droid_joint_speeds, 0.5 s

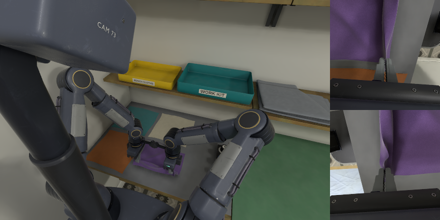R joints 11 52 43 120 -66 57 -9, 347 -63 61, -5 0 -100, 100 0 -5, 2. L joints -7 39 8 122 -45 35 -36, 359 124 50, -5 1 -100, -100 1 5, 2. Torso joints 468. Base. Camera -117 -180 819, 74 24 -62, 32 -95 1

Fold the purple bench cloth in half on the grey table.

[0.06, 0.07, 0.07, -0.34, 0.30, 0.27, -0.39, 1.00, 0.15, 0.06, 0.16, -0.30, 0.26, 0.37, -0.32, 1.00, 0.000, 0.000, 0.000, 0.000]
